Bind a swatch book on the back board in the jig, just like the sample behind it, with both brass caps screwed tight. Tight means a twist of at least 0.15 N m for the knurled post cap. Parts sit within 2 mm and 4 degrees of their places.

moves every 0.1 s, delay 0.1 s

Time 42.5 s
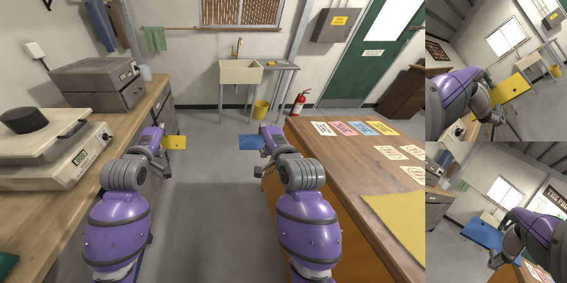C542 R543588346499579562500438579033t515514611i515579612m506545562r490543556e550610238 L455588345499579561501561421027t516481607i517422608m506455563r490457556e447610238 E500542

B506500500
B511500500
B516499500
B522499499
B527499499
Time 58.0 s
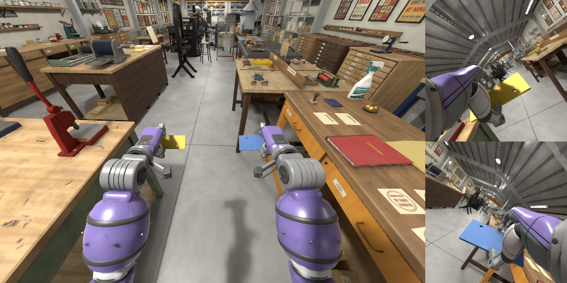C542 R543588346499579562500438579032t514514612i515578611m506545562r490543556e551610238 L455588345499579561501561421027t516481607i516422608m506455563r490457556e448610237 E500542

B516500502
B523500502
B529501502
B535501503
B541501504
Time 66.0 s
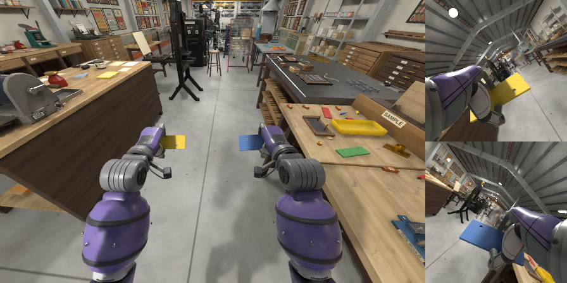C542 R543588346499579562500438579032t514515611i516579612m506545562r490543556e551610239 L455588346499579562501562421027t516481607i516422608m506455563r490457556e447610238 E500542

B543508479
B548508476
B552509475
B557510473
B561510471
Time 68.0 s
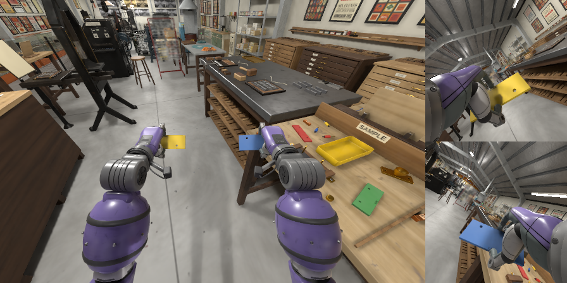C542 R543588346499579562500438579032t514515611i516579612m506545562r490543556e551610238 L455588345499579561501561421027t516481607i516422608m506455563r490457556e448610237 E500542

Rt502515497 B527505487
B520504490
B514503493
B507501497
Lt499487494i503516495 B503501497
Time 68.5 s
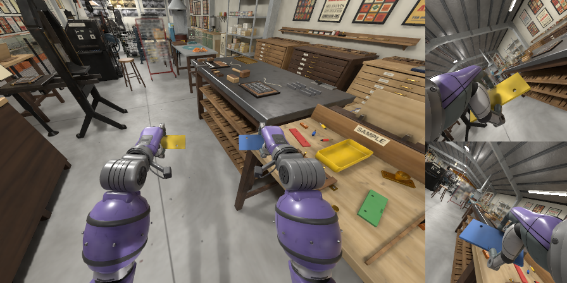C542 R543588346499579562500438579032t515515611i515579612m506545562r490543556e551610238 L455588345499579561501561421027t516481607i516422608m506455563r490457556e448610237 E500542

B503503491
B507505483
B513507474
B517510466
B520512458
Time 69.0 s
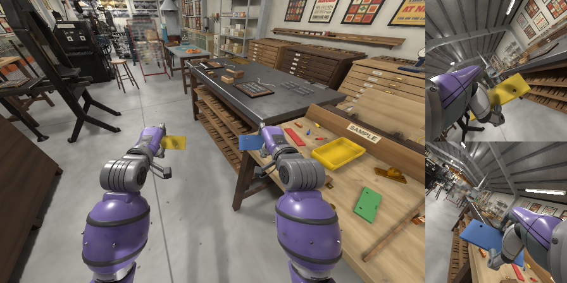C542 R543588346499578562500438578032t515515611i515579612m506545562r490543556e551610239 L455588346499579562501562421027t515480607i517422609m506455563r490457556e448610238 E500542

B523514452
B527515446
B530517440
B532518433
B534519429
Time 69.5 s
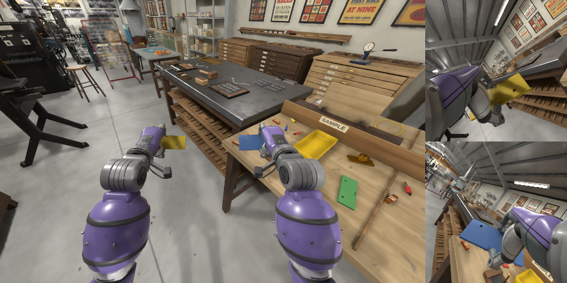C542 R543588346499579562500438579032t515515611i515579612m506545562r490543556e551610239 L455588346499579562501562421027t515480607i517422609m506455563r490457556e447610238 E500542

B537520425
B538521422
B538521421
B539521420
B539521420
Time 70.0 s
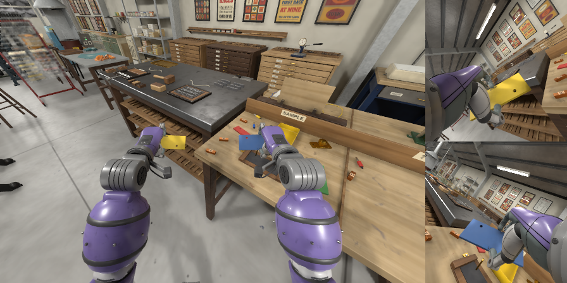C542 R543588346499579562500438579032t515515611i515579612m506545562r490543556e551610238 L455588345499579561501561421027t515480607i517422609m506455563r490457556e448610238 E500542

Lt501487495 B539521420
B539521421
B538521422
B537520425
B534518430
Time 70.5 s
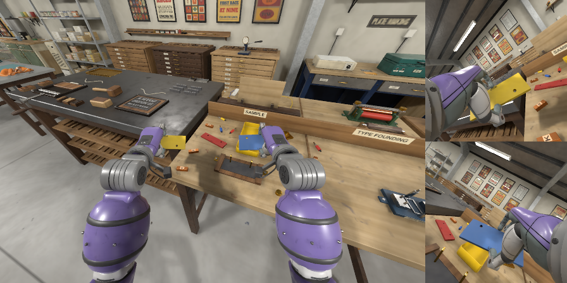C542 R543588346499579562500438579032t515515611i515579612m506545562r490543556e551610238 L455588345499579561501561421027t516480607i517422609m506455563r490457556e448610238 E500542

B532518433
B529517440
B526515445
B523513451
B520512459
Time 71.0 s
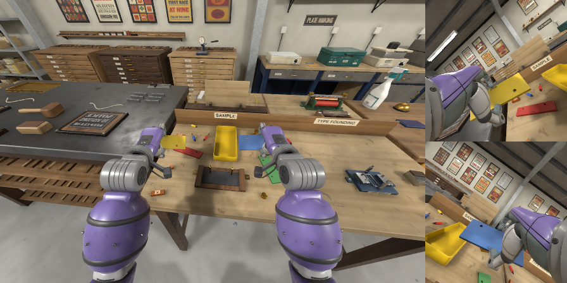C542 R543588346499579562499438579032t515515611i515579612m506545562r490543556e551610238 L455588345499579561501561421027t516480607i517422609m506455563r490457556e448610238 E500542

B517510466
B512507474
Rt499515497 B508505482
B504503490
hold
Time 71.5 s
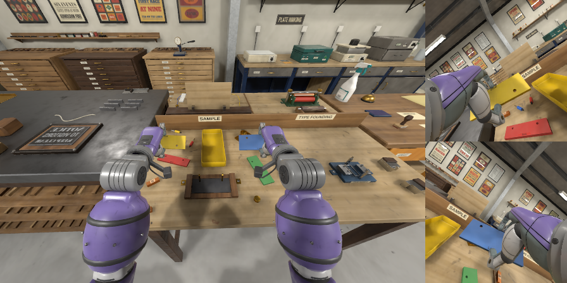C542 R543588346499579562500438579032t515515611i515579612m506545562r490543556e551610238 L455588345499579561501561421027t516480607i517422609m506455563r490457556e448610237 E500542

hold
hold
R500498500 L500498500
Re500506506 Le500506506
R500499500e500512510 L500498500e500512511
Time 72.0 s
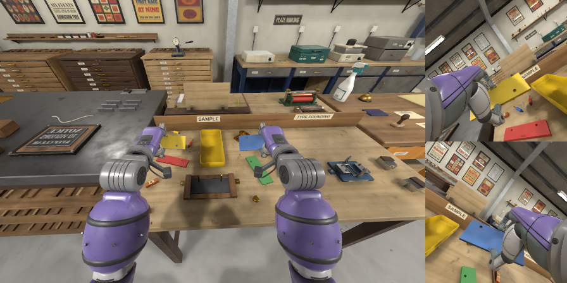C542 R543588346499579562500438579032t514515612i515579612m506545562r490543556e551610239 L455588345499579561501561421027t516480607i517422609m506455563r490457556e447610238 E500542

Rt502515497e500516514 Le500516514
R500496500e501516517 Le500517517
Re501518519 Le500518519
Re500519521 L500499501e500519522
R500499500e500518522 L500499500e500518522
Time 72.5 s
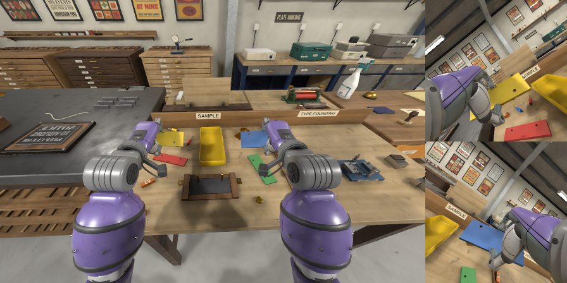C542 R543579341499579562500438579032t514514612i516579612m506545562r490543556e551609241 L455579340499579561501561421027t516480607i517422609m506455563r490457556e447609240 E500542

Re500517521 Le500517521
Re500514519 L500499500e501514519
R500500500e500511515 L500501500e501511515
Re500507511 Le500507511
R500501500 L500501500t502487496
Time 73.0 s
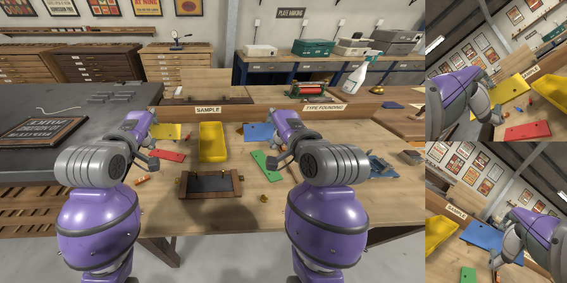C542 R543568337499579562500438579032t514514612i516579612m506545562r490543556e551606247 L455568336499579562501562421027t516480607i517422609m506455563r490457556e448606247 E500542

hold
hold
L500501500
hold
hold
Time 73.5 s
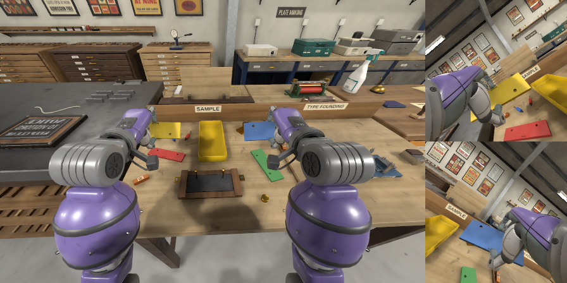C542 R543567337499579562500438579032t514514612i516579612m506545562r490543556e551606248 L455567336499579562501562421027t517481607i517423609m506455563r490457556e448606247 E500542

R490504495497500501500e507501501 L490500498500503500500e478500500
R478508490494499502500e513500503 L479499496500508500500e456497497
R466511486490498503500e514497507 L468498494500514500500e444493491
R459515482486498505500e511494513 L461497493500519500500e441488485
R456517480484497506500e507491519 L458496492500521500500e445485484
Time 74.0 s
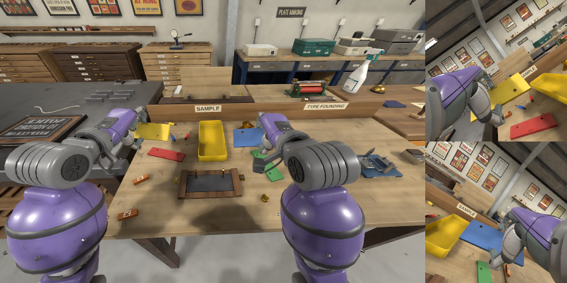C542 R532571331495585553500447585032t514514612i516579612m506545562r490543556e555605249 L445566334508579561488561422027t517481607i517423609m506455563r490457556e432604246 E500542

R456517481482497506500e503489524 L461496492500520499500
R457517481481497506500e499488526 L470496494500514499500
R456517481481497506500e496488525 L479498496500509499500
R457518481483497506500e495489522 L490499498
R461518483485497505500e496490517
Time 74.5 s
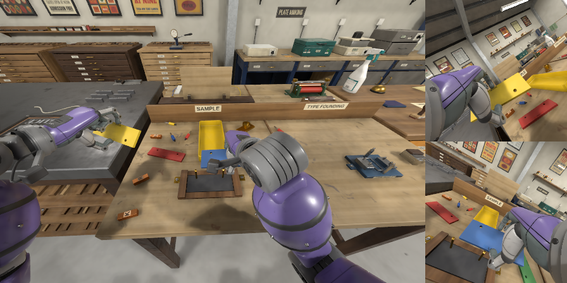C542 R507581319483596522500478598032t514514612i516579612m506545562r490543556e556600261 L429564330525579556468562428027t517481607i517423609m506455563r490457556e411597239 E500542

R474519489489498504500e502494509
R486518494493499503500e508498502
R495512498e508500499
R499504500
hold
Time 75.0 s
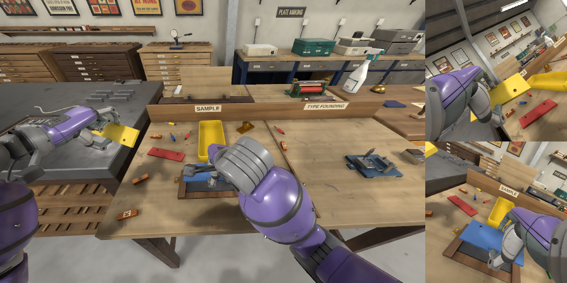C542 R497589314478597507499492600032t514514612i516579612m506545562r490543556e557597266 L429564330525579556468562428027t517481607i517423609m506455563r490457556e411597239 E500542

hold
hold
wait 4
R500501501498499501500e503498502
R501501502496499502500e505496504
R501501502496499502500e506495505
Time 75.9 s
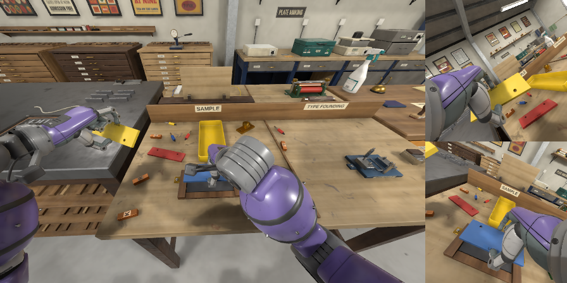C542 R497590314477597505498494600032t514514612i516579612m506545562r490543556e558597266 L429564330525579556468562428027t517481607i517423609m506455563r490457556e411597239 E500542

R501502502496498502500
R501502502496498502500e504498503
R501502502496499502500
R501502501 L500500500
R500503500499500501500
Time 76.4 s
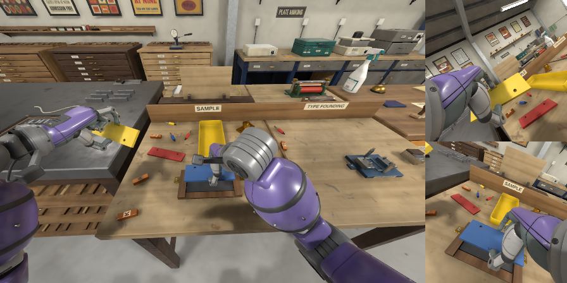C542 R497590315474596497496502600032t514514612i516579612m506545562r490543556e561595267 L429564330525579556468562428027t517481607i517423609m506455563r490457556e411597239 E500542

R500504500
R501504500t502515496
hold
hold
hold
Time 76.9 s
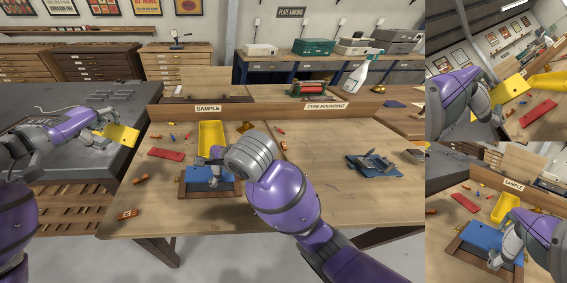C542 R497592315473596497496502600032t515514611i516579612m506545562r490543556e561596266 L429564330525579556468562428027t517481607i517423609m506455563r490457556e411597239 E500542

R500501501
R500502501500500499500
R500504500
R500504500
R500503500
hold
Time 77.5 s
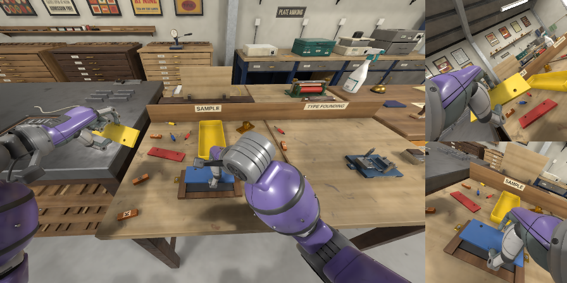C542 R497593315474596497495502600032t516514611i515579612m506545562r490543556e562596265 L429564330525579556468562428027t517481607i517423609m506455563r490457556e411597239 E500542

hold
hold
R500502500500499500500
R500504500500499499500
R500506500500499498500
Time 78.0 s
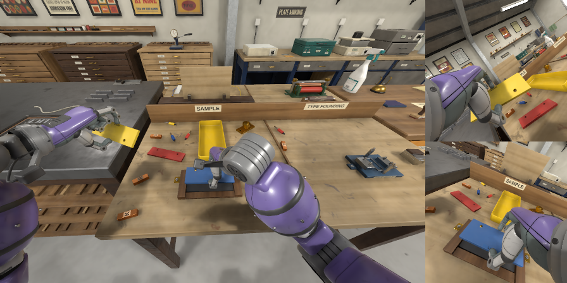C542 R497594315474596496495502600032t516514611i515579612m506545562r490543556e562596265 L429564330525579556468562428027t517481607i517423609m506455563r490457556e411597239 E500542

R500508500500500498500
R499509499500500496500
R499509499500500494500
R499508500501500493500
R499508500501500493500
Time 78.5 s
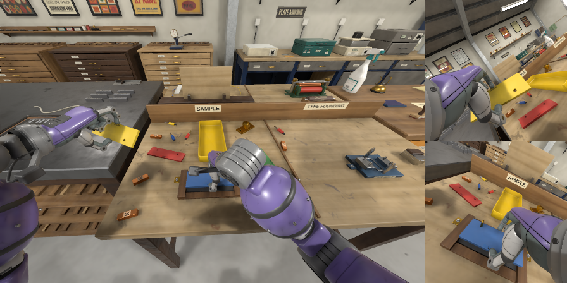C542 R497599315482598497495502600032t516514611i515579612m506545562r490543556e562596265 L429564330525579556468562428027t517481607i517423609m506455563r490457556e411597239 E500542

R500508500500500494500
R500507500500500496500
R499505500500500497500
R499504500500500498500
hold
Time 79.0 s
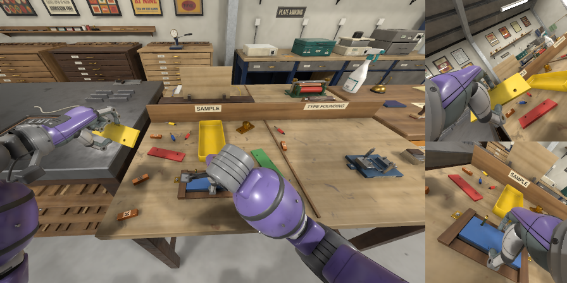C542 R497603315491600497495502600032t516514611i515579612m506545562r490543556e561596266 L429564330525579556468562428027t517481607i517423609m506455563r490457556e411597239 E500542

R500501500500500499500
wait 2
Rt500508499i501493499
R500499500t500501500i500499500
R500498500t500499502i500501502
R500497500t500498503i500502503
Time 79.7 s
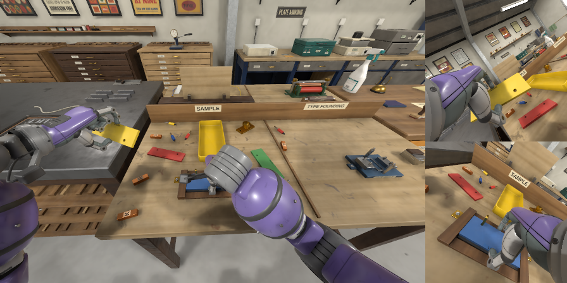C542 R497603315492600497495502600032t516514611i515579612m506545562r490543556e560596266 L429564330525579556468562428027t517481607i517423609m506455563r490457556e411597239 E500542

R500496500t500497505i500503505m500500501
R500496500t500493509i500505510m500499505r500498504
R500495500t500492509i500505509m500498507r500497506
R500493500i500506505m500498508r500497507 L502500500500502500500
R500490500m500500506r500499506 L509503499498507501500
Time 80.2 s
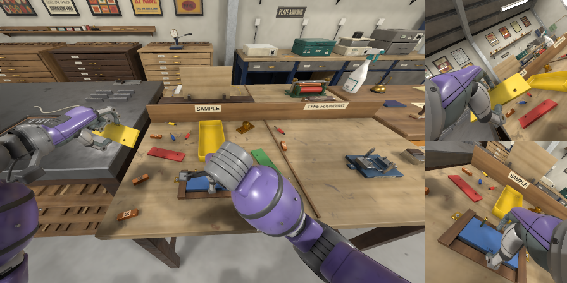C542 R497601315492600497495502600043t516507622i515586623m506544567r490541560e560595267 L429564330525579556468562428027t517481607i517423609m506455563r490457556e411597239 E500542

R500487500m500501504e499493509 L517505497497514502500
R500481500e503486517 L524507496496521502500
R503474501501499500500m500500502e504483520 L528509496494527503500
R513468503504498500500e514480519 L528508497494529504500
R526465504506497500500e530475516 L527507497495530505500
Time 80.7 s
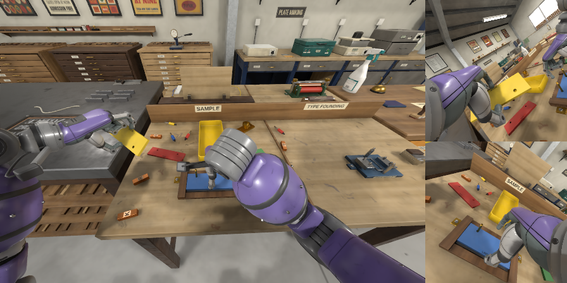C542 R498591315492600498494501600047t516505624i515589624m506544574r490540565e560590274 L440567328537583541445555437027t517481607i517423609m506455563r490457556e407593244 E500542

R539474505508496500500e550474505 L526507497496530506500
R548483507510495500500e561480489 L526507497496530506500
R552488507510494500500e561488474 L525507497496530507500
R550489507511494500500e556490463 L524506497497530507500
R551489507512494501500e555489453 L524506497499530507500e511480534
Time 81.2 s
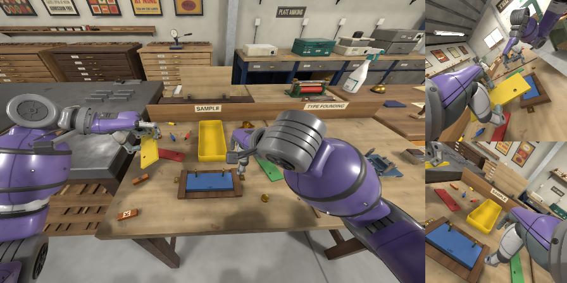C542 R519578319491599514486485598047t516504624i515589624m506543574r490540565e586579272 L454572325542590510413543475027t517481607i517423609m506455563r490457556e406584260 E500542

R552490507512494501500e551488446 L525506497500530507500e506475531
R552490507512494501500e546482442 L524506497500529507500e503471529
R551489507512494502500 L523506497501529507500e506470529
R551489507512494502500e535469440 L524506496502529507500e512470529
R551489508513494502500e519483446 L526507495502530507500e517470528
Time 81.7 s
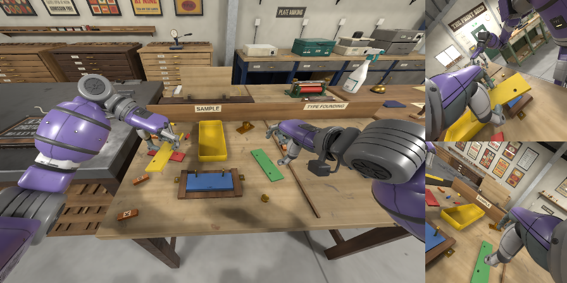C542 R547573324487593534476464590047t516504624i515589624m506543574r490540566e613569243 L467576323528595489409530528027t517481607i517423609m506455563r490457556e411570278 E500542

R550489508512494503500e507496456 L526507495503529507500e520471527
R552490509511495503500e502499464 L526508495504530506500e524472525
R552489509510496502500e500499475 L526507495505530506500e527472523
R550490507509497502500 L527507494506530505500e529472521
R539492505506498502500 L529508493506530504500e531474518
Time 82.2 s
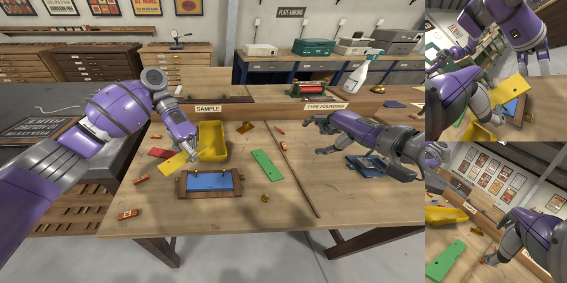C542 R575566329478583551469445577047t516504624i515589624m506543574r490540566e619564221 L480580320508599485436516575027t517481607i517423609m506455563r490457556e422554292 E500542

R526494504504498501500 L529509493506529504500e534474516
R513497503 L529513493507529503500e534475512
R504499501 L527516493507527502500e533478509
L518519495505520501500e524486505
L507519498503512500500e512494502
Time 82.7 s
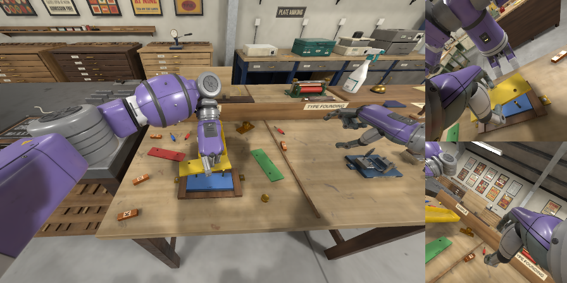C542 R587563331475579556468439572047t516504624i515589624m506543574r490540566e618565219 L496586317496600497485503599027t517481607i517423609m506455563r490457556e441541300 E500542

L502512499502506500500e505497501
hold
hold
hold
L500501501
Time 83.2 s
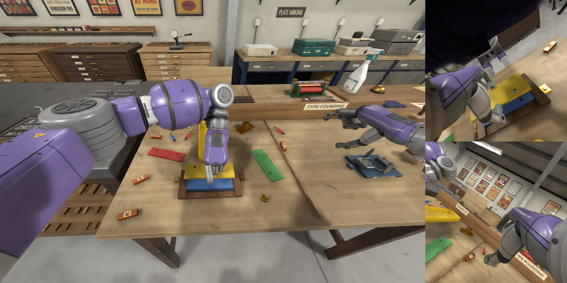C542 R587563331475579556468439572047t516504624i515589624m506543574r490540566e618565219 L498592316495600500497500600027t517481607i517423609m506455563r490457556e444539300 E500542

L501503502499500500500
L501504501
L500504500
L500504500
L500503500
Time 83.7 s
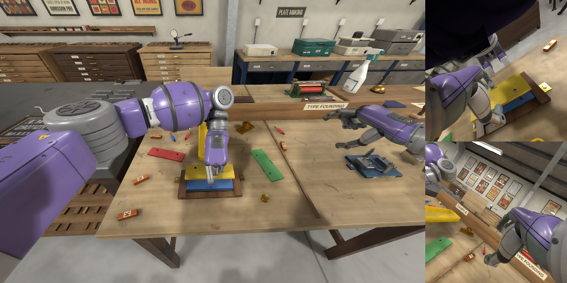C542 R587563331475579556468439572047t516504624i515589624m506543574r490540566e618565219 L498593317495600499497500600027t517481607i517423609m506455563r490457556e445540300 E500542

L500502500
hold
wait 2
L500500500
L500502500500500499500
L500504500
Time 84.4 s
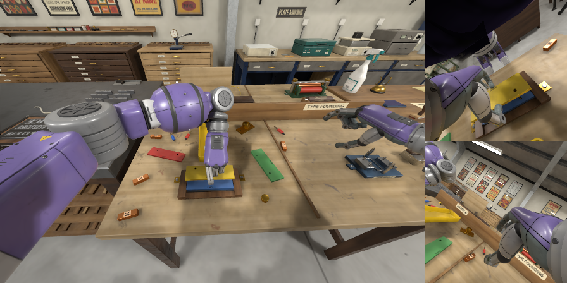C542 R587563331475579556468439572047t516504624i515589624m506543574r490540566e618565219 L498594317495600499497500600027t517481607i517423609m506455563r490457556e445541300 E500542

L500505500
hold
hold
hold
L500509500
L500518500
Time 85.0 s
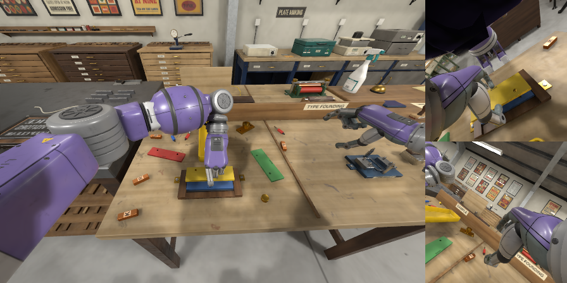C542 R587563331475579556468439572047t516504624i515589624m506543574r490540566e618565219 L498596317496600499497500600027t517481607i517423609m506455563r490457556e445542300 E500542

L500517500
L500512500
hold
hold
L500500500
